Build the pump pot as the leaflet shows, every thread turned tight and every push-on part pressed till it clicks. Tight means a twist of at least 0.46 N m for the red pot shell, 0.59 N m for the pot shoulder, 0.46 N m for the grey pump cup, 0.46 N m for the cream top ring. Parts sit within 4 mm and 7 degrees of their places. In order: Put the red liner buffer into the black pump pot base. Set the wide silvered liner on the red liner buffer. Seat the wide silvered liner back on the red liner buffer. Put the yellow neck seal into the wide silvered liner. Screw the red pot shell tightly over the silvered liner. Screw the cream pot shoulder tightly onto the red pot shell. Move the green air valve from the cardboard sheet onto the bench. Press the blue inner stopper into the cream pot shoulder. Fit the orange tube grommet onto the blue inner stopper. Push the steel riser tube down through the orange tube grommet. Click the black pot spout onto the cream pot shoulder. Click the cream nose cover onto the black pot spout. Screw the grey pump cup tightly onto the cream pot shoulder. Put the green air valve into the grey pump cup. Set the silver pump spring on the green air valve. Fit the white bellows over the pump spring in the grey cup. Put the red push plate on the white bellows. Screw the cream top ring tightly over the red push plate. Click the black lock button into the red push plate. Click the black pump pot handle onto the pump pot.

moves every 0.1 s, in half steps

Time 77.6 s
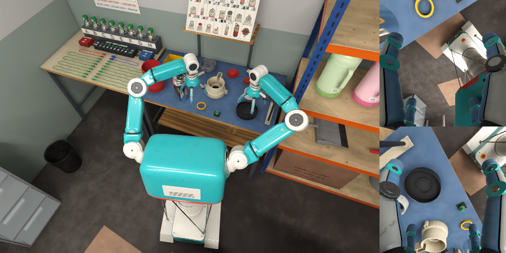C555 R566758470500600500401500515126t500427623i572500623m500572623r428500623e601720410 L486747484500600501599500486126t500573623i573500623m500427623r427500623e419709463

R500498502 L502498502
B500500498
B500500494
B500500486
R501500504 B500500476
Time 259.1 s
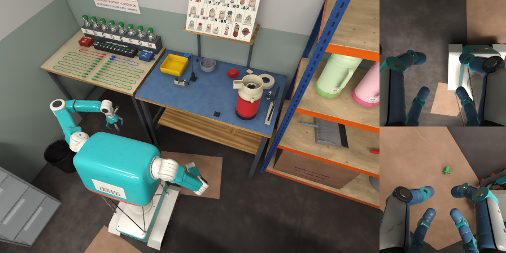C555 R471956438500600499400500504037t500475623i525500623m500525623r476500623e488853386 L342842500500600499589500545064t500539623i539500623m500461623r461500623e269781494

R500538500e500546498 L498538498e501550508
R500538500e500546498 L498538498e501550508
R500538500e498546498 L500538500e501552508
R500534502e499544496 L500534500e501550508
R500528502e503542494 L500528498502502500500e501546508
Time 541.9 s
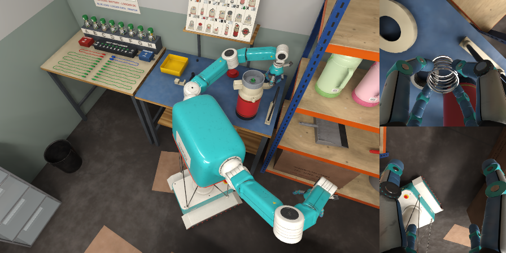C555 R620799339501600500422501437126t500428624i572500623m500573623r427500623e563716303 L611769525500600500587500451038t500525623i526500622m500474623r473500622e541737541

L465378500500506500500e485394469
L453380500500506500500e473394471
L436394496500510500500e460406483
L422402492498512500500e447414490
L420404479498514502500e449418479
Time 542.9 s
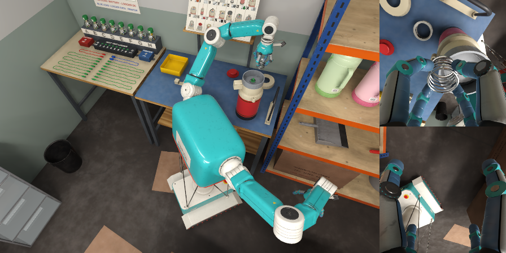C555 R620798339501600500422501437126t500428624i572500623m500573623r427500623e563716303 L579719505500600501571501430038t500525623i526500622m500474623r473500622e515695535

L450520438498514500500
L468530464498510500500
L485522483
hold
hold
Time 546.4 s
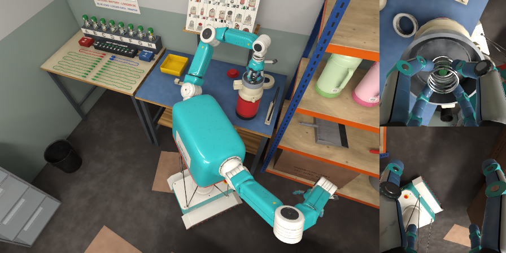C555 R620799339501600500422501437126t500428624i572500623m500573623r427500623e563716303 L571734495500600500565500424038t500525623i526500623m500474623r474500622e511697540

Li489498496r511498496
Li489498496r511498496
Lt500495498i493499498m500509497r507499498
Lt500499500i499500500m500502500r501500500
Lt500501500i501500500m500499500r499500500
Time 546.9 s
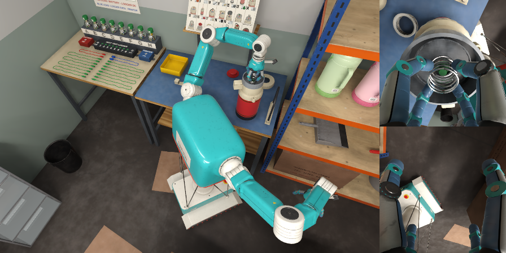C555 R620799339501600500422501437126t500428624i572500623m500573623r427500623e563716303 L571734495500600500565500424039t500526623i526500623m500473623r473500623e511697540

Lt500502500i502500500m500498500r498500500
Lt500504500i503500500m500497500r497500500
Lt500507500i506500500m500494500r494500500
Lm500495500r495500500
Lt500503500m500497500
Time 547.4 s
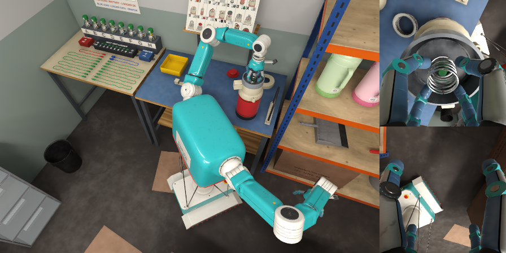C555 R620799339501600500422501437126t500428624i572500623m500573623r427500623e563716303 L571734495500600500565500424052t500533623i532500623m500468623r468500623e511697540

hold
hold
hold
hold
L497474504t500507500i507500500m500493500r493500500
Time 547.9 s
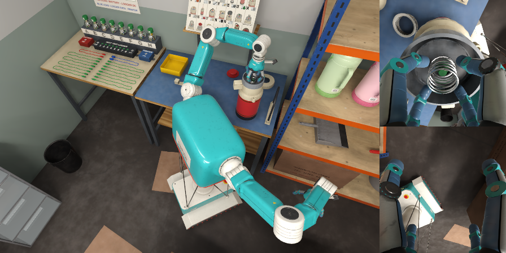C555 R620799339501600500422501437126t500428624i572500623m500573623r427500623e563716303 L571734495500600500565500424053t500533623i533500623m500467623r466500623e511697540

L499448508t500515500i515500500m500485500r485500500
L502436523500502500500t500522500i523500500m500477500r478500500
L506442544500504500500r482500500
L515470574500506500500
L519506595
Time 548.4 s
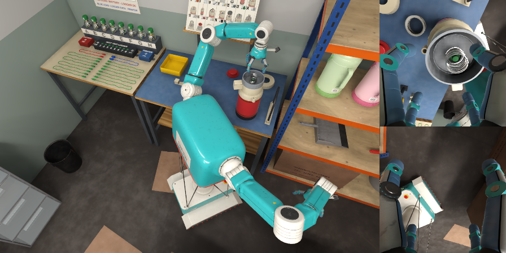C555 R620799339501600500422501437126t500428624i572500623m500573623r427500623e563716303 L573720504500600500563500423098t500556623i556500623m500444623r445500623e511696539

L521542606500502500500e507522518
L522566602500502500500t500501500
L520582593
L519596585500502498500
L517606572500504498500
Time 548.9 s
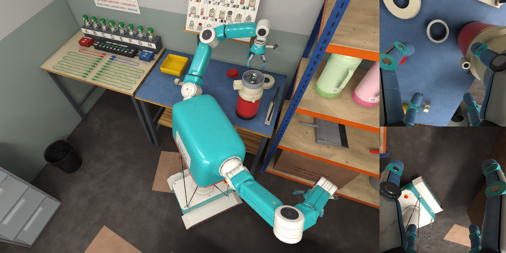C555 R620799339501600500422501437126t500428624i572500623m500573623r427500623e563716303 L579738530500600500562500422101t500557623i557500623m500443623r443500623e510707550

L514612557
L510618536e512530514
L507622520500502500500
L502624500
L500626488
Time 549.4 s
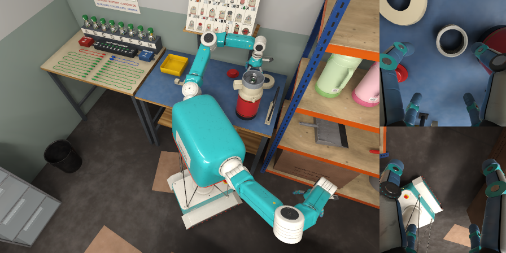C555 R620799339501600500422501437126t500428624i572500623m500573623r427500623e563716303 L583770539499600500560501420101t500557623i557500623m500443623r443500623e510719557

L496620477500502498500
L495608473e531526498
L494584477e530518493
L497560485498502500500e528512491
L497532495
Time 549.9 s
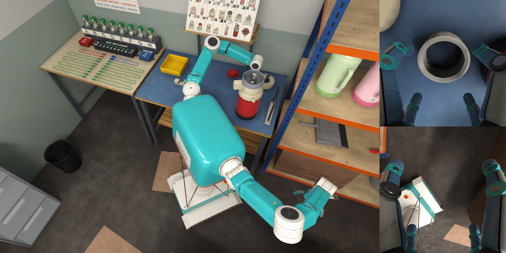C555 R620799339501600500422501437126t500428624i572500623m500573623r427500623e563716303 L582796533500600500559500419101t500557623i557500623m500443623r443500623e514727558

L498510500
hold
hold
hold
L502514502500508500500
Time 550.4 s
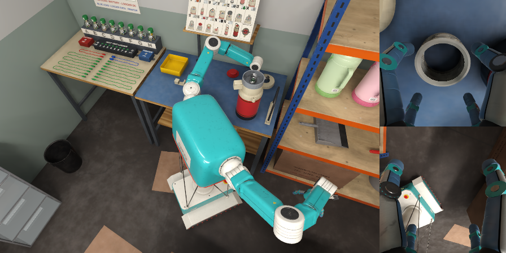C555 R620799339501600500422501437126t500428624i572500623m500573623r427500623e563716303 L582797533500600500559500419101t500557623i557500623m500443623r443500623e514727558

L506528501500516500500t500497500i497500500m500503500r503500500
L504534501500514500500t500495500i493500501m500506501r507500501
L500528502t500498500i498500500m500502500r502500500
L498518502t500498500i495500500m500504500r505500500
Lt500501500i501500500m500499500r499500500
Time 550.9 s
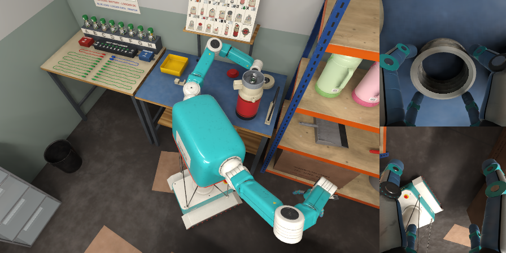C555 R620799339501600500422501437126t500428624i572500623m500573623r427500623e563716303 L583804533500600500551500414093t500554623i553500623m500447623r447500623e517730559

Lm500499500
Lt500497500i496500500m500504500r504500500
Lt500495500i496500500m500504500
Lt500495500i496500500
Lt500496500i495500500m500504500r505500500
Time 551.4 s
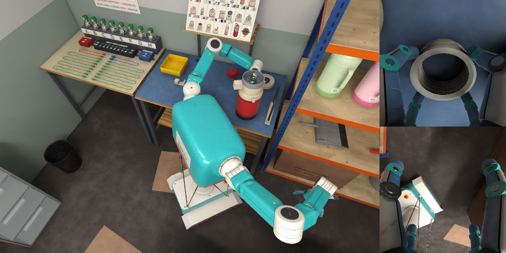C555 R620799339501600500422501437126t500428624i572500623m500573623r427500623e563716303 L583804533500600500552500414087t500551623i550500623m500450624r451500623e517730559

Lt500502500m500504500r501500500
Li501500500m500504500
Lt500499500i497500500m500502500r504500500
Lt500494500i491500500m500508500r510500500
Lt500493499i490500499m500508499
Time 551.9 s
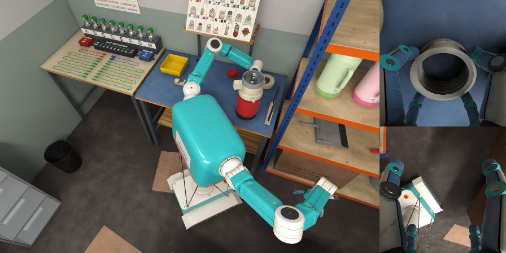C555 R620799339501600500422501437126t500428624i572500623m500573623r427500623e563716303 L583804533500600500552500414084t500550623i549500623m500452624r452500623e517730559

Lm500508499r509500499
Li490500499r509500499
Lt500495500
hold
Li491500500
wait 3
L500500500
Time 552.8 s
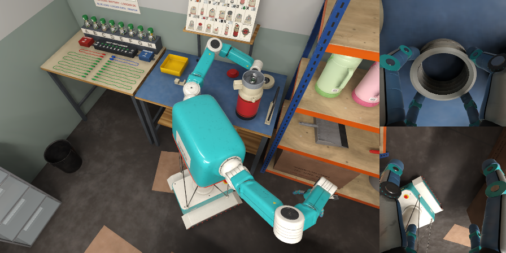C555 R620799339501600500422501437126t500428624i572500623m500573623r427500623e563716303 L583804533500600500552500414083t500550623i549500623m500453623r452500623e517730559

hold
hold
L500502502
hold
hold
L498480502
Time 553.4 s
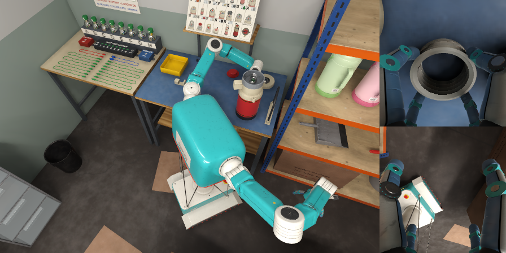C555 R620799339501600500422501437126t500428624i572500623m500573623r427500623e563716303 L584804532499600500552500414083t500550623i549500623m500453623r452500623e517730558

L498456502
L498428502
L497408504500502500500
L497392506
L497382508500502500500e496450479
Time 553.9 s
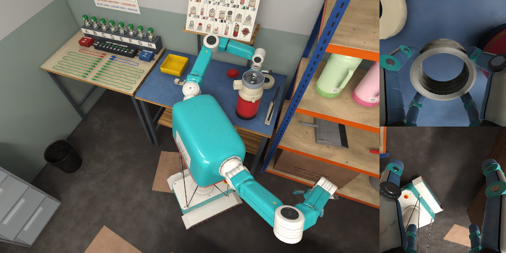C555 R620799339501600500422501437126t500428624i572500623m500573623r427500623e563716303 L583780533500600500551500414083t500550623i549500623m500453623r452500623e513723558

L494378511500504500500e496446475
L490378512500504500500
L486380512500504500500
L484382507500504500500
L483382495500506500500
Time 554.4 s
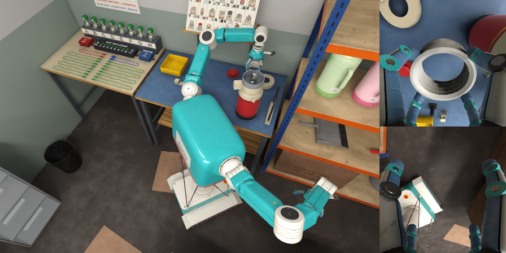C555 R620799339501600500422501437126t500428624i572500623m500573623r427500623e563716303 L580746535500600500547500412083t500550623i549500623m500453623r452500623e509712554

L483382483500508500500e516448456
L484386467500508500500e522444445
L485394450500506500500e524436433
L488404435500506500500e521428420
L486412422500508500500e521432416
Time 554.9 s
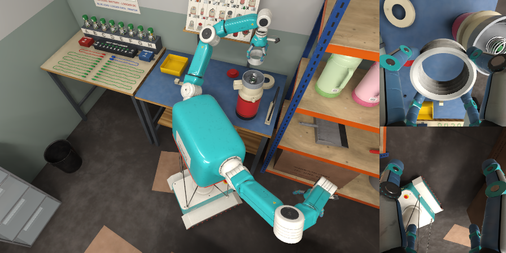C555 R620798339501600500422501437126t500428624i572500623m500573623r427500623e563716303 L576717521500600500541500409083t500550623i549500623m500453623r452500623e510698541

L484436412500510500500
L480466407500512500500
R499500504 L480506411500514500500
L477538423500514500500
L481552448498510500500
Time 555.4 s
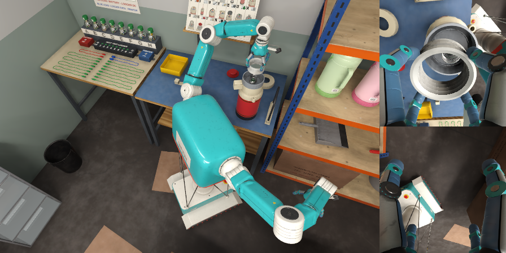C555 R620799339501600500422501437126t500428624i572500623m500573623r427500623e563716303 L571715498500600501530501405083t500550623i549500623m500453623r452500623e511691533

L488550475498508500500
L495530493e513494486
hold
hold
hold
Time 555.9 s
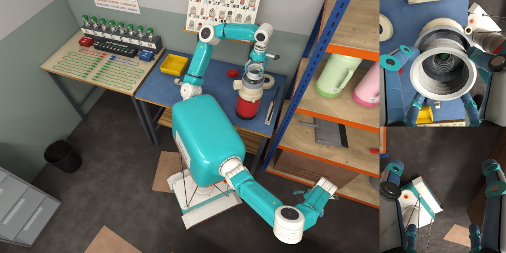C555 R620799339501600500422501437126t500428624i572500623m500573623r427500623e563716303 L571720496500600500527500404083t500550623i549500623m500453623r452500623e510692535

L497502504
hold
L496504501
L498510502
L497512504
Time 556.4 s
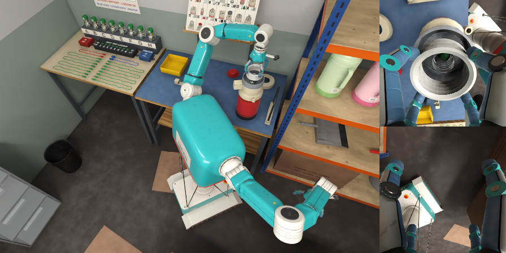C555 R620799339501600500422501437126t500428624i572500623m500573623r427500623e563716303 L571721496500600500528500404083t500550623i549500623m500453623r452500623e510692535

L497512504
L496512501
L496512501
L498512502
L498514502
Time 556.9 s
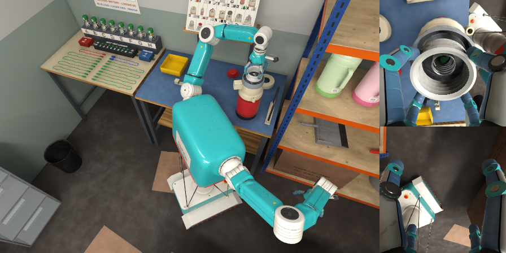C555 R620798339501600500422501437126t500428624i572500623m500573623r427500623e563716303 L571724496500600500527500404083t500550623i549500623m500453623r452500623e510693537

L496514501
L495512503
L497512504
L498512502
L498512502
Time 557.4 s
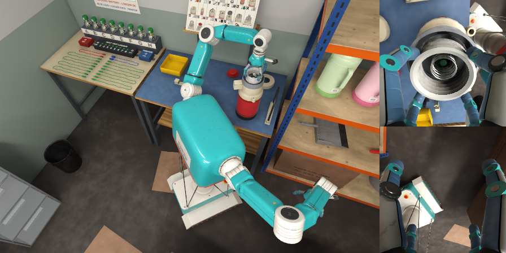C555 R620799339501600500422501437126t500428624i572500623m500573623r427500623e563716303 L571727496500600500527500404083t500550623i549500623m500453623r452500623e509694538

L498512502
L495514503i490499500r509499500
L495514503i490499500r509499500
L498510502i491499499r509499499
L498508502i491499499r509499499
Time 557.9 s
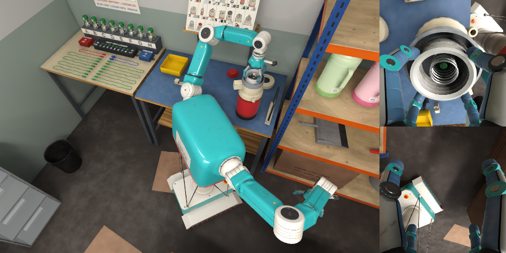C555 R620798339501600500422501437126t500428624i572500623m500573623r427500623e563716303 L570730496500600500527500404083t500550623i549500623m500453623r452500623e509695539

L498510502i491499499r509499499
L498510502i491499500r509499500
L498508502i491499500r509499500
L498508502i491499500r509499500
L495508503i491499500r509499500
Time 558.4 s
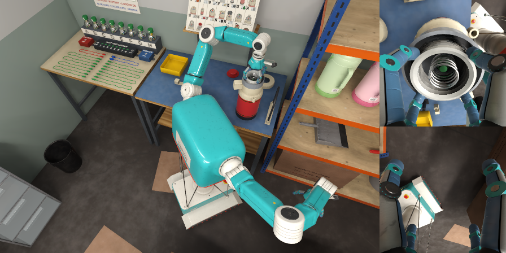C555 R620799339501600500422501437126t500428624i572500623m500573623r427500623e563716303 L571732496500600500527500404083t500550623i549500623m500453623r452500623e510695539

L495508503i491499499r509499499
L498508502i491499499r509499499
L498510502i491499500r509499500
L498502502i491499500r509499500
Li491499500r509499500
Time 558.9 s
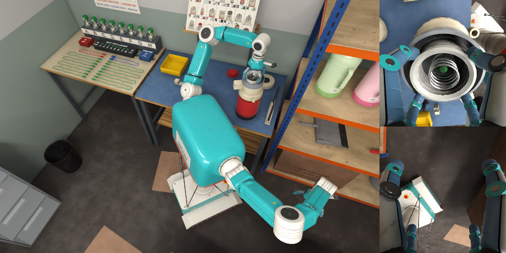C555 R620799339501600500422501437126t500428624i572500623m500573623r427500623e563716303 L570733496500600500528500404083t500550623i549500623m500453623r452500623e509695540

Li490499500r509499500
Li491499500r509499500
Li490499500r509499500
Li490499500r509499500
Lt500496500i492499500m500507500r508499500
Lt500498500i497499500m500503500r503499500
Lt500501500i501500500m500499500r499500500
Lt500502500i502500500m500498500r498500500
Lt500503500i503500500m500497500r497500500
Lt500504500i504500500m500496500r496500500
Lt500502500i503500500r497500500
Lt500502500i504500500
Lm500496500
Lt500503500i505500500m500495500r497500500
hold
Li506500500m500494500r496500500
Lt500504500
Lt500504499i507500499m500493499
Lt500505499r495500500
L497500504i508500498m500492499
L497498504i508500499
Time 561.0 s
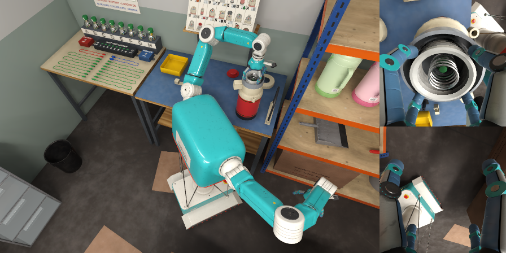C555 R620799339501600500422501437126t500428624i572500623m500573623r427500623e563716303 L570733496500600500527500404090t500553623i552500623m500450623r449500623e509695540

Lt500505500i508500499m500492500
Lt500502500r495500499
Lt500498500
hold
L497502504t500494501i501500500m500498500r500500499
L497484504t500487500i490500500m500504500r510500500
